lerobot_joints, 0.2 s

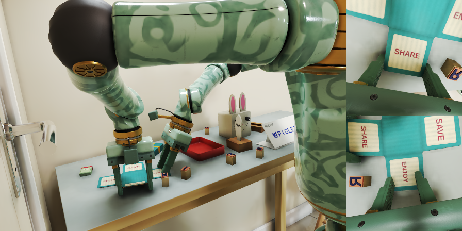R joints 96 3 -108 92 76 -62 68, 493 120 16, 30 37 -88, 77 -63 0, 38. L joints 111 45 -122 104 112 -77 34, 493 244 16, -2 2 -100, -72 -69 0, 65. Torso joints 236. Base. Camera 82 655 313, 55 -81 -21, -84 -54 -9
{"right_j1.pos": 96.2, "right_j2.pos": 2.9, "right_j3.pos": -107.6, "right_j4.pos": 92.1, "right_j5.pos": 76.5, "right_j6.pos": -61.5, "right_j7.pos": 68.0, "right_grip.pos": 34, "left_j1.pos": 110.6, "left_j2.pos": 44.7, "left_j3.pos": -121.6, "left_j4.pos": 104.2, "left_j5.pos": 111.6, "left_j6.pos": -77.0, "left_j7.pos": 33.6, "left_grip.pos": 59, "t1.pos": 235.8, "forward.pos": 0.0, "left.pos": 0.0, "turn_left.pos": 0.0}

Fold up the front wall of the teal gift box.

{"right_j1.pos": 95.8, "right_j2.pos": 2.6, "right_j3.pos": -107.8, "right_j4.pos": 91.4, "right_j5.pos": 76.4, "right_j6.pos": -61.2, "right_j7.pos": 67.4, "right_grip.pos": 35, "left_j1.pos": 112.0, "left_j2.pos": 44.6, "left_j3.pos": -121.1, "left_j4.pos": 104.3, "left_j5.pos": 113.4, "left_j6.pos": -78.4, "left_j7.pos": 33.6, "left_grip.pos": 55, "t1.pos": 235.7, "forward.pos": 0.0, "left.pos": 0.2, "turn_left.pos": 0.0}
